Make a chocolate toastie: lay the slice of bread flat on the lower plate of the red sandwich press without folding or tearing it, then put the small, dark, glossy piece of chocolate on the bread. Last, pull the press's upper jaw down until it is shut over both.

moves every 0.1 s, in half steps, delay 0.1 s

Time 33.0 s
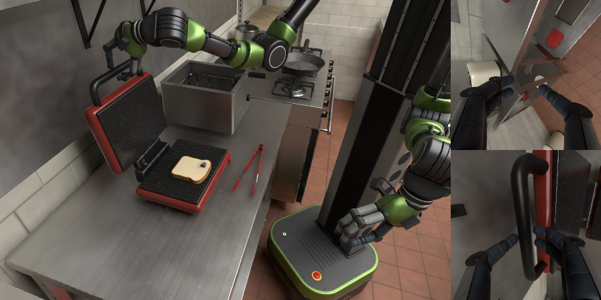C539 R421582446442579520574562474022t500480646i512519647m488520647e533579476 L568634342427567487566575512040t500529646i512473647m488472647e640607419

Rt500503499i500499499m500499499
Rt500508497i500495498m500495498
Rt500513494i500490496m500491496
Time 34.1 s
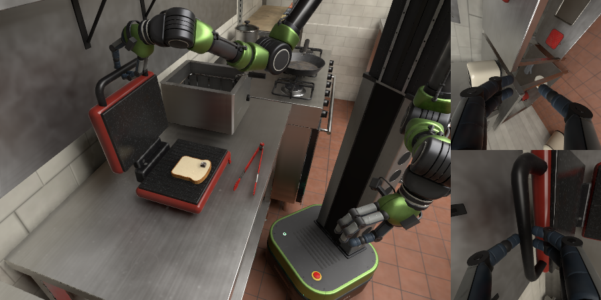C539 R427581444440578520573563474016t500483644i512517646m488517646e537582476 L568634342427567487566575512040t500529646i512473647m488472647e640607419

R621508461
R623516460501500504500
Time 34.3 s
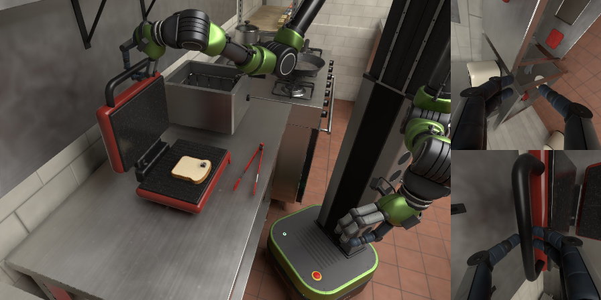C539 R436580441439576521572565475016t500484644i512517647m488517646e543585476 L568634342427567487566575512040t500529646i512473647m488472647e640607419

R623528460501500506500t500513496i500487495m500488496
R621536461503500506500
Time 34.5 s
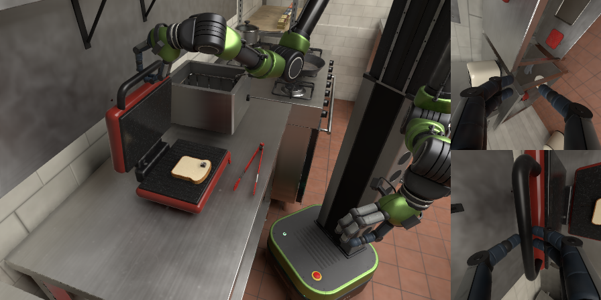C539 R445581438438575521571566475016t500484644i512517647m488517646e548589475 L569634342427567487566575512040t500529646i512473647m488472647e640607419

R617548461503502506500
R613556462503502504500
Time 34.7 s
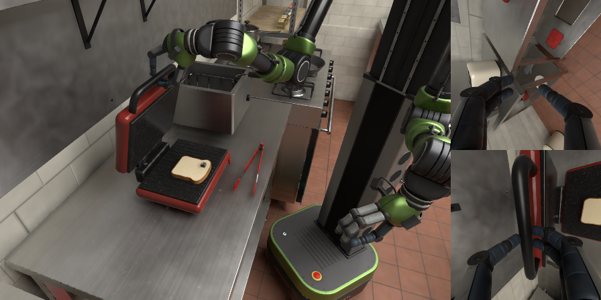C539 R455582434436573522569568476016t500484644i512517647m488517646e554592476 L569634342427567487566575512040t500529646i512473647m488472647e640607419

R610566465503502504500
R604574466503500504500
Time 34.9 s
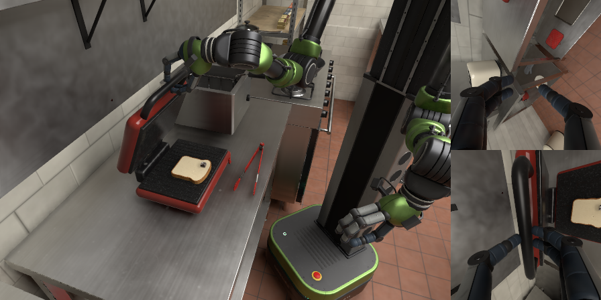C539 R465586431434572522568569476015t500485644i512517646m488517646e560594477 L569634342427567487565575512040t500529646i512473647m488472647e640607419

R598582469503500504500
R593590472501500504500t500510496i500486494m500487495
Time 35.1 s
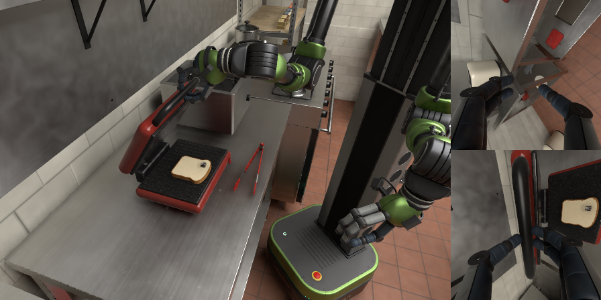C539 R474591428433571523567571476014t500486643i512517647m488517646e565596478 L569634342427567487565575512040t500529646i512473647m488472647e640607419

R585598473501500504500
R579604476503500504500t500508498
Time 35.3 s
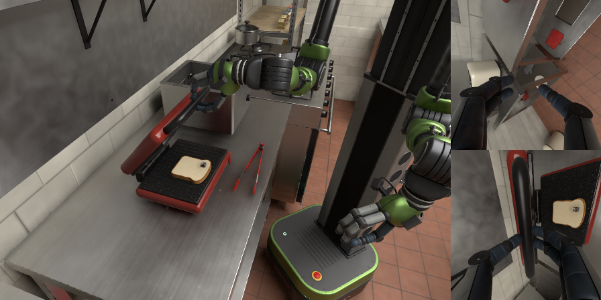C539 R482597425432570523565572477013t500487643i512517647m488517646e570598480 L569634342427567487565575512040t500529646i512473647m488472647e640607419

R571610477503500504500
R564614481503500504500
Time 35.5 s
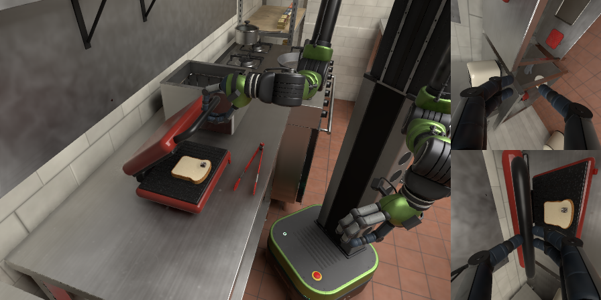C539 R489604422431568524564573477013t500488642i512518647m488518646e573600481 L569634342427567487565575512040t500529646i512473647m488472647e640607419

R554614484501500504500t500503501i500487495m500488496
R545612488501500506500t500498502i500491496m500492497
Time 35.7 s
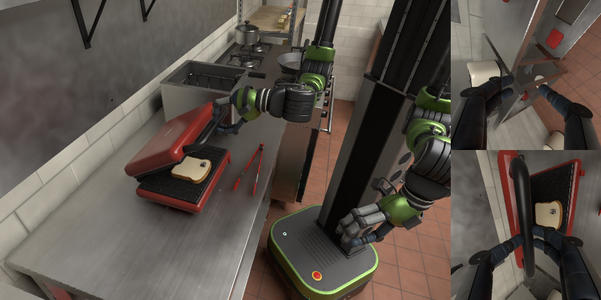C539 R495612420430567524563574478011t500489642i512517646m488518646e576601482 L569634342427566487565575512040t500529646i512473647m488472647e640607419

R533602492t500495503i500494498m500495498
R523590494503500504500
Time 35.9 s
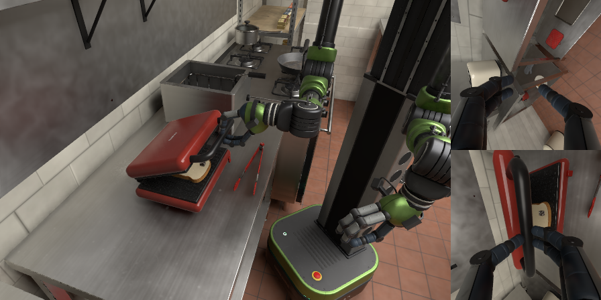C539 R500621418429566524562575478011t500489642i512517646m488517646e578601483 L569634342427567487565575512040t500529646i512473647m488472647e640607419

R518578497
R512572498501502504500t500502500
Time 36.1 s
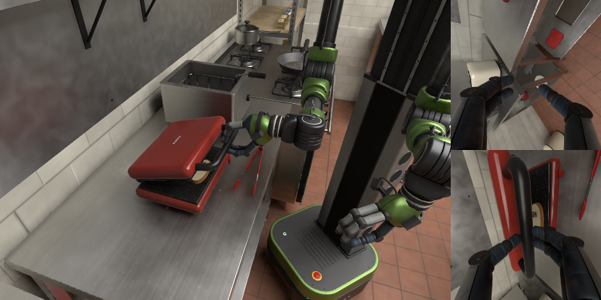C539 R503628417428565525561576479016t500484645i512517646m488518646e579601483 L569634342427567487566575512040t500529646i512473647m488472647e640607419

R508562501t500503499i500493498m500494499
R504552501i500494499m500495499
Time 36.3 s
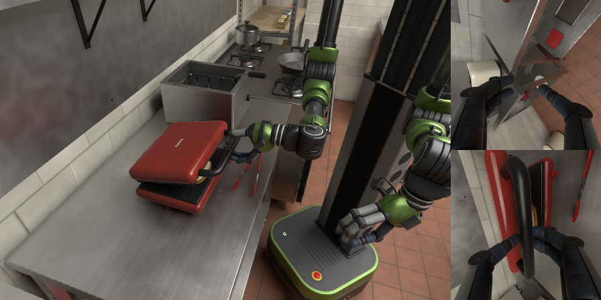C539 R505634417427564525561577479017t500483645i512518646m488518646e579601482 L569634342427567487566575512040t500529646i512473647m488472647e640607419

R500538502500500502500t500501500i500498500m500498500
R497530505t500498501i500500499m500500499
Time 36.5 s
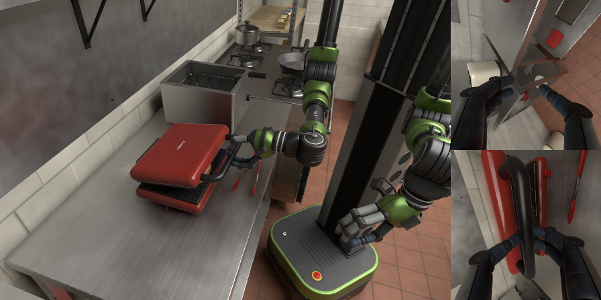C539 R506639416427564525560577479017t500484645i512518646m488518646e579600480 L569634342427567487566575512040t500529646i512473647m488472647e640607419

R495522505500500502500t500496500i500501499m500501499
R493518505t500498500i500497499m500497499
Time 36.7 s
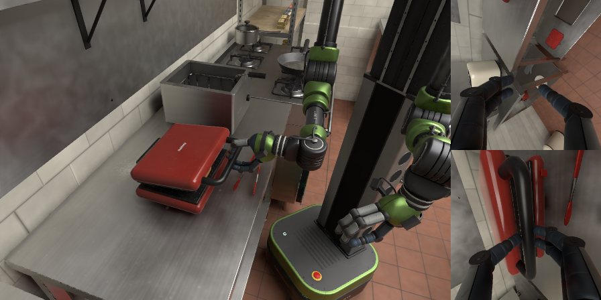C539 R506642416427563526560577479020t500484645i512521647m488521646e579600480 L568634342427567487566575512040t500529646i512473647m488472647e640607419

R495518505500500502500t500498500i500497500m500497500
R495516505t500492500i500500499m500500499
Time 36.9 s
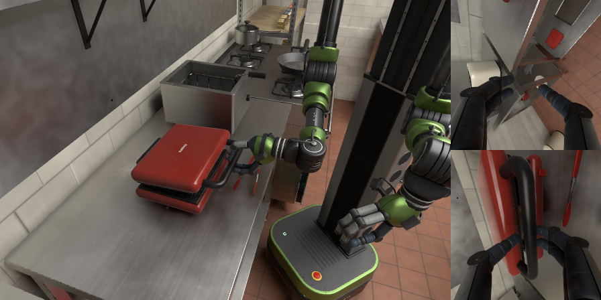C539 R506643416427563526559578479025t500482645i512524646m488525646e579600479 L568634342427567487566575512040t500529646i512473647m488472647e640607419

R493518505t500489500i500505499m500505499
R493518505500500502500t500493500i500502499m500502499
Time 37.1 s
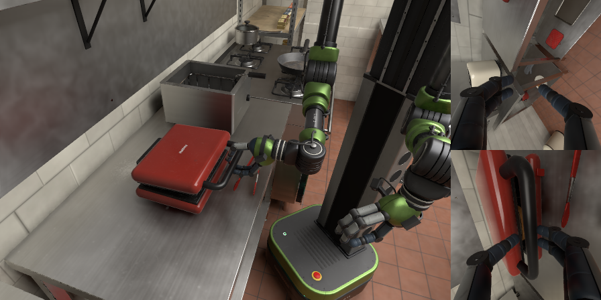C539 R506645416427563526559578479029t500480645i512526647m488526647e579599479 L569634342427567487566575512040t500529646i512473647m488472647e640607419

R493518505t500493500i500505500m500506500
R497518505500500502500t500494500i500505500m500506500
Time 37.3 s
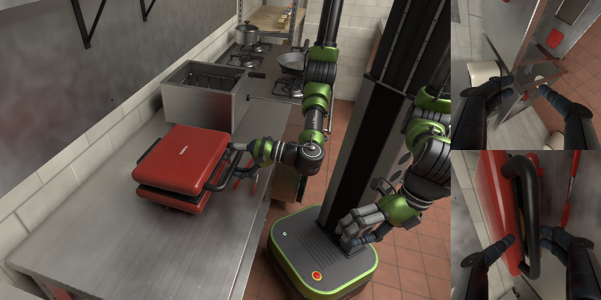C539 R505646417426563526559578479040t500473645i512530646m488530646e579599478 L568634342427567487566575512040t500529646i512473647m488472647e640607419

R498518502i500506500m500506500
R500518502500500502500i500502500m500502500
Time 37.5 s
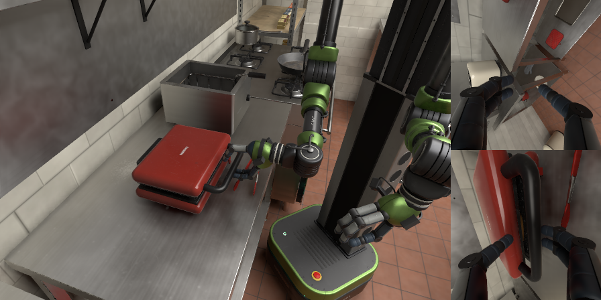C539 R505648417426562526559578479046t500470645i512533646m488533646e578599478 L568634342427567487566575512040t500529646i512473647m488472647e640607419

R500514502i500498500m500498500
Rm500497500
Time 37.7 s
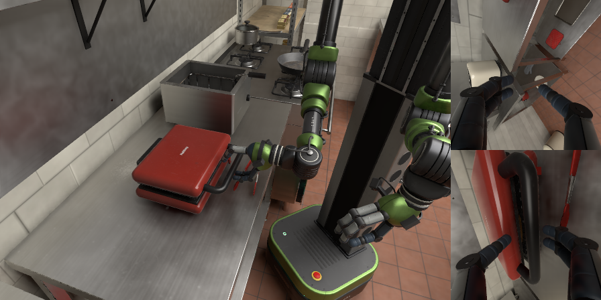C539 R504649417426562526558579479051t500467645i512535646m488536646e578598477 L568634342427567487566575512040t500529646i512473647m488472647e640607419

hold
hold
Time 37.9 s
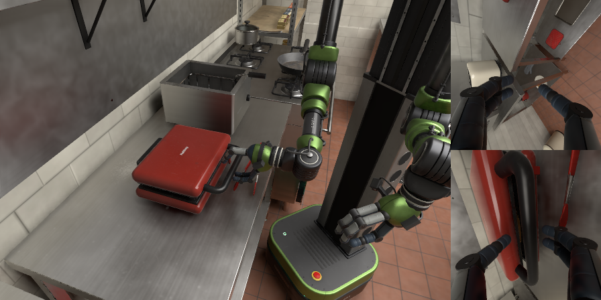C539 R505650417426561526558579480049t500467645i512534646m488534646e578598476 L569634342427567487566575512040t500529646i512473647m488472647e640607419

hold
hold
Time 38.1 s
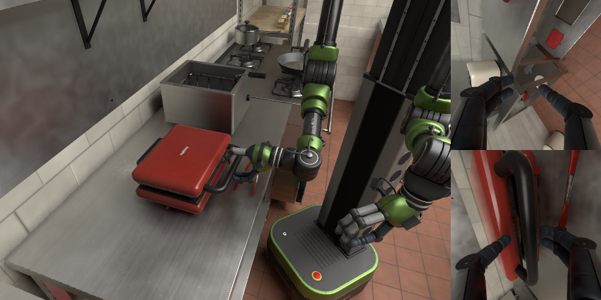C539 R504651417426562526558579480049t500467645i512533646m488533646e578598476 L568634342427567487566575512040t500529646i512473647m488472647e640607419

hold
hold
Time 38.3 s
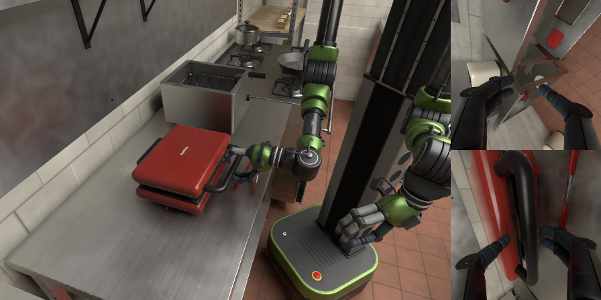C539 R504651417426562526558579480048t500467645i512533646m488533646e578598476 L568634342427567487566575512040t500529646i512473647m488472647e640607419

R514488498
R529474493
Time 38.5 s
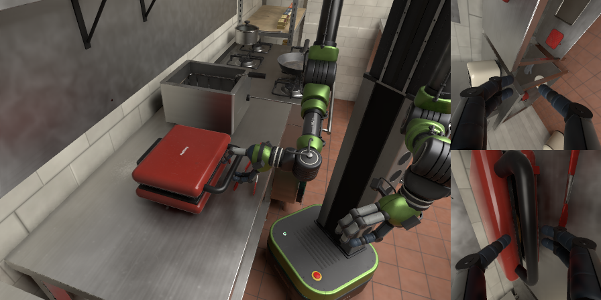C539 R504651417426562526558579480048t500467645i512533646m488533646e578598476 L569634342427567487566575512040t500529646i512473647m488472647e640607419

R547458488
R556442484
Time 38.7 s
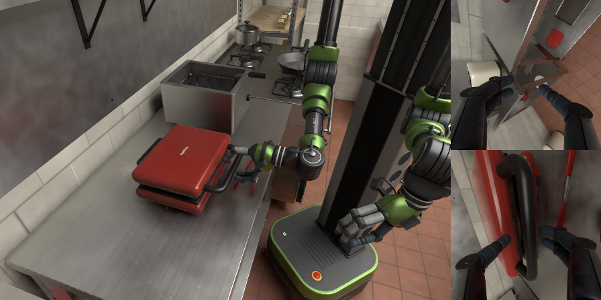C539 R507648416426562526558579480048t500467645i512533646m488533646e579598476 L568634342427567487566575512040t500529646i512473647m488472647e640607419

R558426484
R552416485
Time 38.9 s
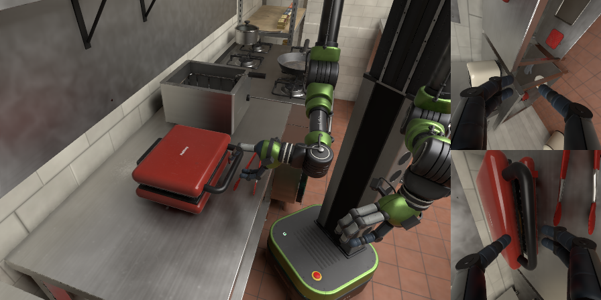C539 R511644414426562526558579480048t500467645i512533646m488533646e580599477 L568634342427567487566575512040t500529646i512473647m488472647e640607419

R543422489
R529434493
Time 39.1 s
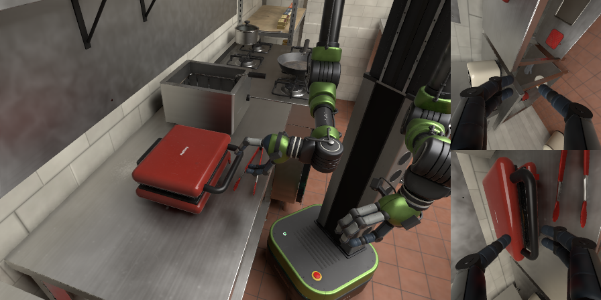C539 R516637413426562526558579480048t500467645i512533646m488533646e582599478 L568634342427567487566575512040t500529646i512473647m488472647e640607419

R518458497
hold
